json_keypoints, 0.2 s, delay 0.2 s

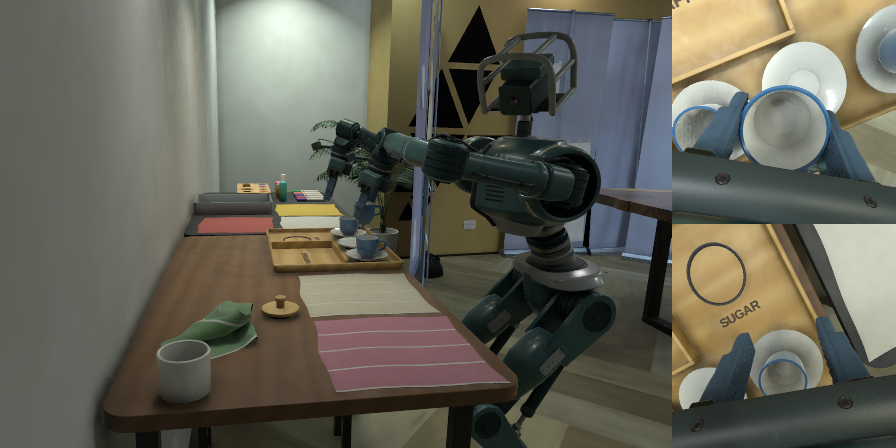R 510 -284 938, 26 -8 -96, -27 -96 1, 55. L 448 -76 922, 27 -19 -94, -57 -82 0, 61. Base. Camera 776 1296 1185, -18 -96 -21, -98 18 2
{"right": {"points": [479.0, -273.8, 1053.2, 520.3, -247.7, 937.3, 499.7, -319.8, 938.0]}, "left": {"points": [414.9, -54.0, 1035.4, 424.7, -109.8, 922.2, 470.5, -43.1, 922.1]}, "base": [0.0, 0.0, 0.000]}

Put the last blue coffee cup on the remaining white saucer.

{"right": {"points": [498.0, -289.3, 1059.3, 534.9, -258.7, 943.1, 521.5, -332.5, 943.5]}, "left": {"points": [412.5, -85.2, 1024.0, 425.2, -137.2, 910.9, 465.5, -78.5, 910.8]}, "base": [0.0, 0.1, 0.000]}
